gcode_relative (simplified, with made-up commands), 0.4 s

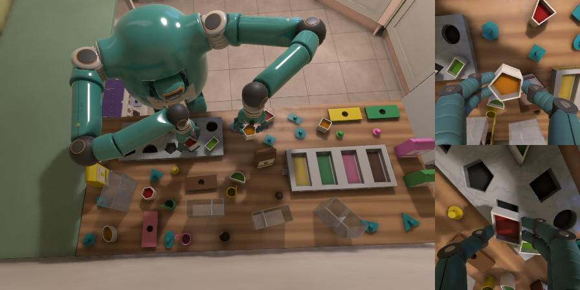R 350 16 937, 0 0 -100, -65 76 0, 36, tips 0 -27 145, 12 26 147, -12 26 147. L 408 244 1021, 0 1 -100, 38 92 1, 38, tips 0 27 145, 12 -26 146, -12 -28 147. Base. Camera 740 67 1841, -36 5 -93, 29 95 -6

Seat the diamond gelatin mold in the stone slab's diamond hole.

T1 G91 G1 X-4.2 Y-2.6 Z-14.9 A0.1 B0.5 C0.0 S21.3
T2 G91 G1 X0.0 Y0.0 Z0.0 A0.0 B0.0 C0.0 S22.9
